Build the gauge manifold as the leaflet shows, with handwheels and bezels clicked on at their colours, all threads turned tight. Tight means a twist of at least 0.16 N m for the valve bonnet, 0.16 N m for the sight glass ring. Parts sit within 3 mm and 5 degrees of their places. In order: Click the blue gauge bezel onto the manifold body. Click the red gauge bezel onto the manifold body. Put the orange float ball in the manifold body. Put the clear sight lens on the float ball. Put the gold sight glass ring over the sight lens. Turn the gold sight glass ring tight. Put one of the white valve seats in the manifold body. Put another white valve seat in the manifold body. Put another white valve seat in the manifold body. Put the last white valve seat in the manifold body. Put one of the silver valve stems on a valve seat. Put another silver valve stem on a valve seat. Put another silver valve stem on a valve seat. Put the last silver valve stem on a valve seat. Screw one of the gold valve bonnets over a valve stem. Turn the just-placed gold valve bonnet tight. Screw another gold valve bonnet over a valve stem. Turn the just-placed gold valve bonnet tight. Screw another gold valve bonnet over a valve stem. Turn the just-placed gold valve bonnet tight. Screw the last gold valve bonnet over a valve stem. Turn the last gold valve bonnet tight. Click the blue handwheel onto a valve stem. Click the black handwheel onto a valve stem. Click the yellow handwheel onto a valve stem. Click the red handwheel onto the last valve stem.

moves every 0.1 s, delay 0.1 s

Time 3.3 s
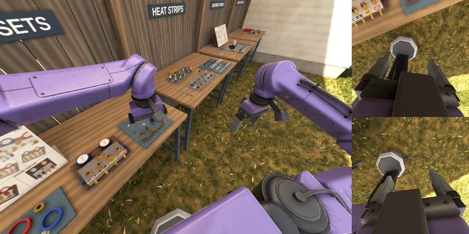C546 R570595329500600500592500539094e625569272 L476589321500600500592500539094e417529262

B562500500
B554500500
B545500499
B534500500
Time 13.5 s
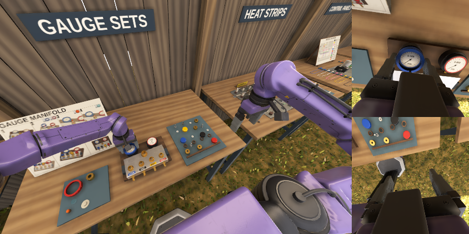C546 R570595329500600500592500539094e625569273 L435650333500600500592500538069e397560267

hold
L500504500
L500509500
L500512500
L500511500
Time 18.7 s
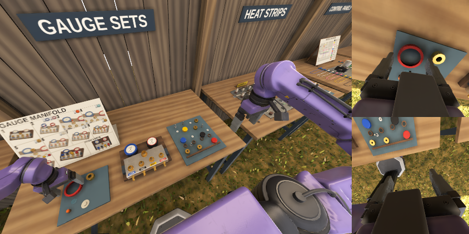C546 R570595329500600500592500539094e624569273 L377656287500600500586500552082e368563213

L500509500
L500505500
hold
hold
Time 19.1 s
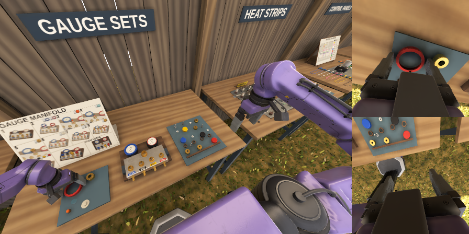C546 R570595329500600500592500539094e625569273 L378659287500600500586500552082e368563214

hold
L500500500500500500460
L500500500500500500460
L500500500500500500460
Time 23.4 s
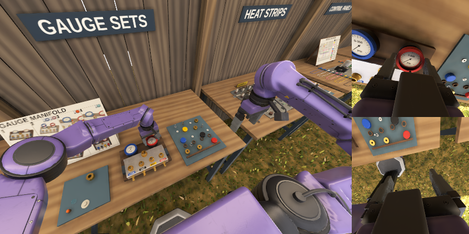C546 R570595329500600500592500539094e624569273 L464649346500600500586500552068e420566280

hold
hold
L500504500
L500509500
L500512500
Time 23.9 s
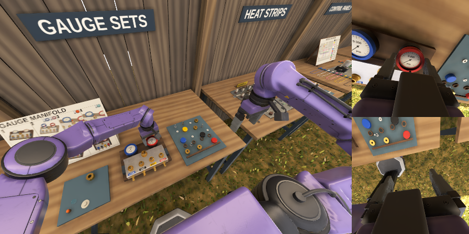C546 R570595329500600500592500539094e624569273 L464650346500600500586500552068e420567280

L500511500
L500513500
L500515500
hold
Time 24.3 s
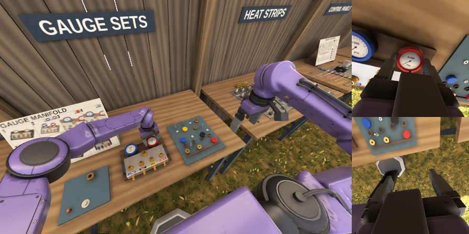C546 R570595329500600500592500539094e624569274 L464652347500600501585500552068e420568281

L500514500
hold
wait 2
L500507500
L500502500
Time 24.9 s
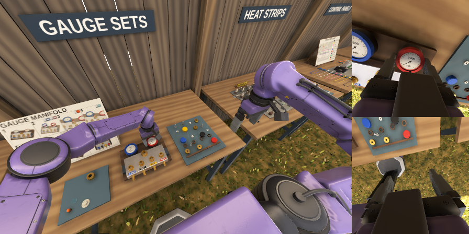C546 R570595329500600500592500539094e624569274 L464652347500600501585500552068e420568282

L500499500
L500497500
hold
hold
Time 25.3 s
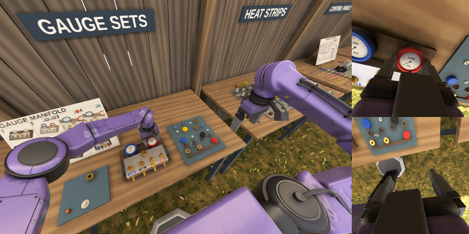C546 R570595329500600500592500539094e625569272 L464652346500600500585500552068e420568280

L500497500500500500510
hold
hold
hold
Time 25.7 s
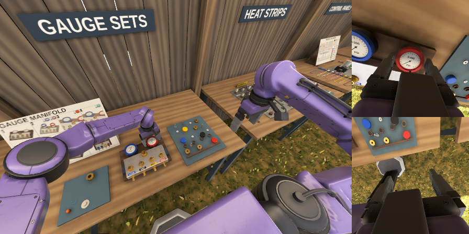C546 R570595329500600500592500539094e624569273 L464651346500600500585500552078e420567280

L500499499
L499489499
L496476496
L486465486
L475463473
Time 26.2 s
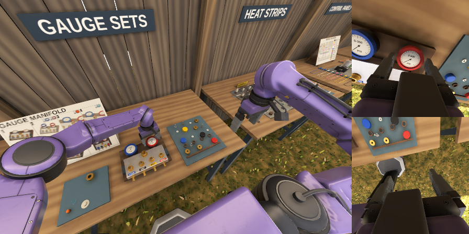C546 R570595329500600500592500539094e624569272 L463646345500600500585500552078e417563278

L463469462
L456479455
L452489451499501500500
L452495450
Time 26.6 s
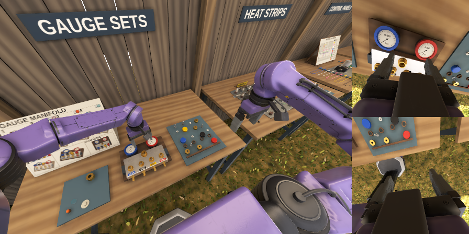C546 R570595329500600500592500539094e625569273 L451636333500600501585499552078e400553267

L452498450
L452499450
L451500450
L450501449
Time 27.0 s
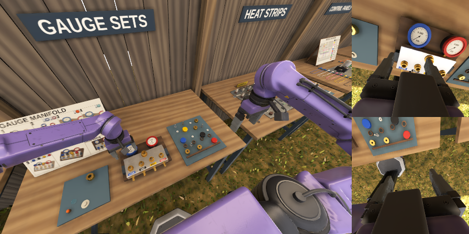C546 R570595329500600500592500539094e624569272 L434635316500600501586499551078e384550250

L450501449
L451501449
L452501449
L452501450
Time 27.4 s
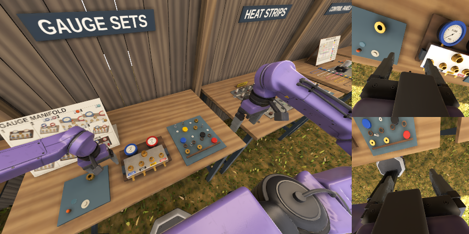C546 R570595329500600500592500539094e625569273 L417635299501600501586499551078e374551228

L452502450499500501500
L452505450
L452510450
L454517452
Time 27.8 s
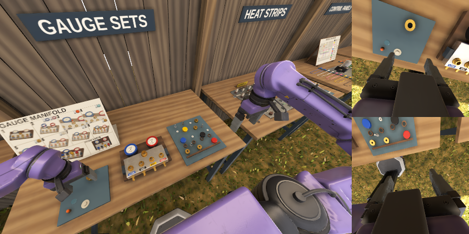C546 R570595329500600500592500539094e625569273 L400636282500600501586499551078e369561202

L461527459
L470535466
L480536478
L489533487
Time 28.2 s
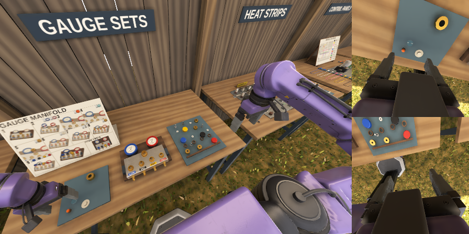C546 R570595329500600500592500539094e625569273 L387645268501600501586499551078e373584184

L495523494
L498515498
L499507499
L500504500
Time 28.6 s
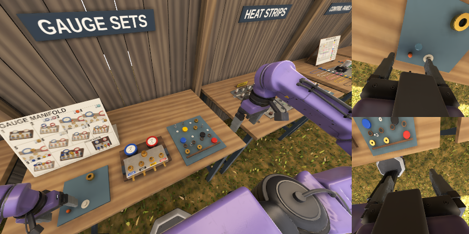C546 R570595329500600500592500539094e624569272 L385652266500600500586500551078e373584184

hold
L500501500
hold
hold
L500506499500500500460
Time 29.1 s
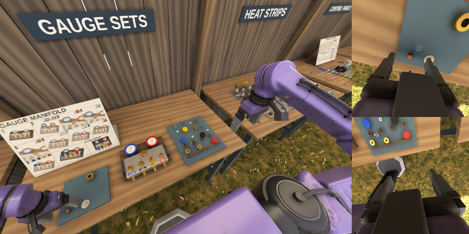C546 R570595329500600500592500539094e624569273 L384653266500600500586500551078e373584184

L501511499500500500460
L501514499500500500460
L500512500500500500486
L500508500
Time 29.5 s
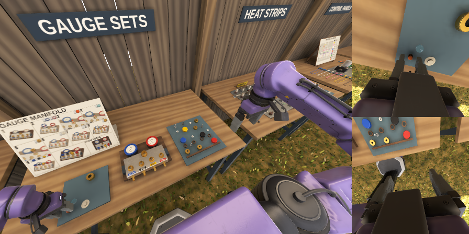C546 R570595329500600500592500539094e625569273 L385657266500600500586500551026e372583185

L500505501
hold
hold
hold
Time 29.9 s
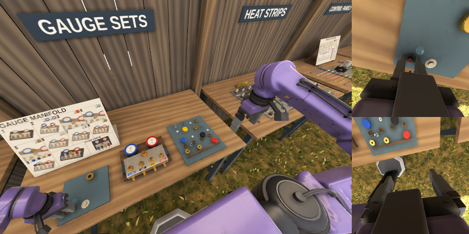C546 R570595329500600500592500539094e625569273 L385659266500600500586500551026e372581186

L500500500500501500483
hold
hold
L500500500
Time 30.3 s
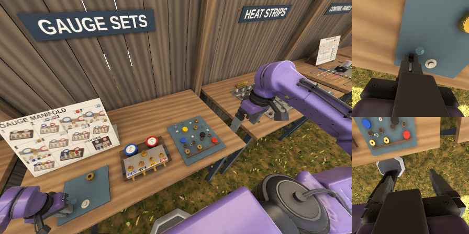C546 R570595329500600500592500539094e625569273 L385658266500600500586500551010e372581186

L500498500
L501489500500499500497
L502477501
L508463506
L515454513
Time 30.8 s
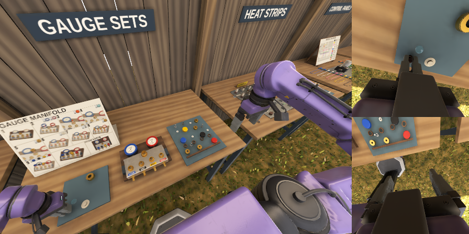C546 R570595329500600500592500539094e625569273 L385654266500600500586500551010e373583185

L525454522500501500500
L533460529
L541472535500500500500
L546481538
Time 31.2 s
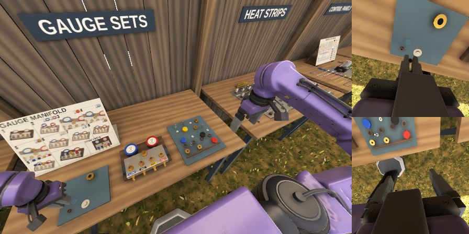C546 R570595329500600500592500539094e625569273 L394638274499600500586501551010e369563198

L550490540
L550495541
L551499542
L550500542
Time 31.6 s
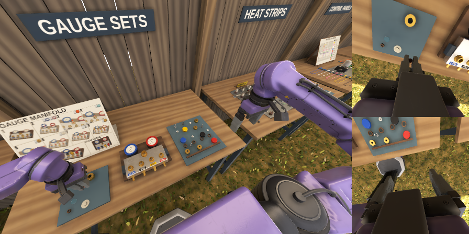C546 R570595329500600500592500539094e624569273 L411634287499600499586502551010e373549223

L551501542
L551501542
L551501542
L550501542
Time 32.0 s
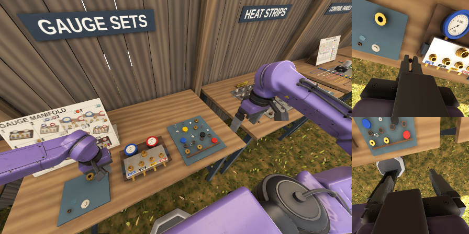C546 R570595329500600500592500539094e625569273 L428635302499600499586501551010e382546244

L549503542
L549505541
L546508539
L541510534
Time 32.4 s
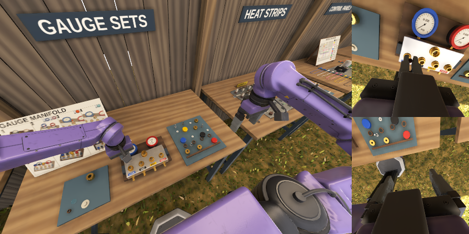C546 R570595329500600500592500539094e625569273 L446635316499600499586501551010e395548261

L530514526501500499500
L520516518
L510515510
L504511504
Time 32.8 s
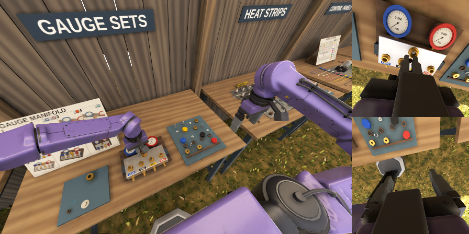C546 R570595329500600500592500539094e624569272 L456640324499600499586501551010e403553269

L500507501
L499504500
hold
L500501500
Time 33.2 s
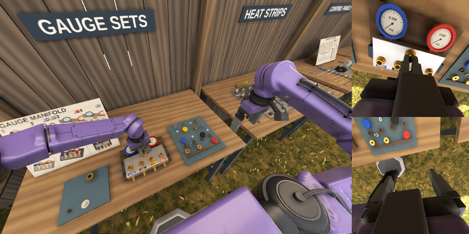C546 R570595329500600500592500539094e624569273 L456643325500600500586500551010e403554270

hold
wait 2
L499503500
L499505500
L499505500
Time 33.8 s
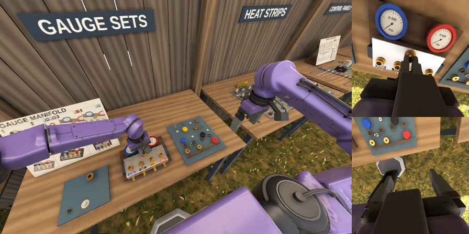C546 R570595329500600500592500539094e624569273 L456644325500600500586500551010e403554270

L500503501
hold
hold
hold
